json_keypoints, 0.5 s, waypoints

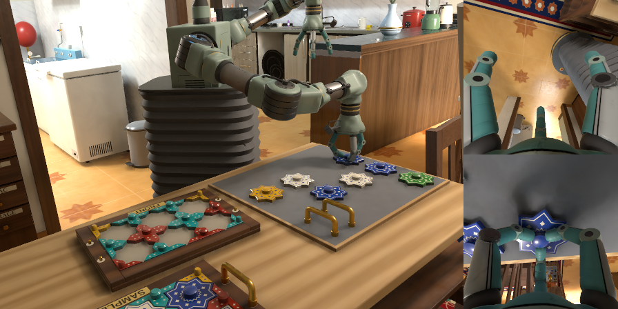R 529 -222 18, 0 0 -100, -19 98 0, 21, tips 0 -19 132, 15 8 132, -16 9 132. L 420 244 299, 0 0 -100, 0 -100 0, 142, tips 0 82 147, 71 -41 147, -71 -41 147. Base. Camera 395 -1505 507, -18 92 -34, 98 17 -6
{"right": {"points": [528.1, -222.1, 138.3, 532.4, -242.1, 18.3, 524.6, -202.1, 18.2], "thumb": [0.0, -19.2, 131.5], "index": [15.0, 7.9, 131.5], "middle": [-16.3, 9.3, 131.5]}, "left": {"points": [420.2, 244.3, 418.6, 420.2, 163.1, 298.7, 419.7, 325.2, 298.5], "thumb": [0.0, 82.0, 146.6], "index": [71.1, -41.0, 146.5], "middle": [-71.1, -41.0, 146.5]}, "base": [0.0, 0.0, 0.000]}

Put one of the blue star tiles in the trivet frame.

{"right": {"points": [489.4, -261.2, 177.1, 492.0, -274.0, 57.1, 486.8, -248.9, 57.1], "thumb": [0.0, -14.1, 129.2], "index": [6.7, 3.7, 127.1], "middle": [-8.6, 5.1, 127.1]}, "left": {"points": [420.6, 244.0, 418.6, 420.5, 162.8, 298.7, 420.1, 324.9, 298.5]}, "base": [0.1, 0.1, 0.000]}
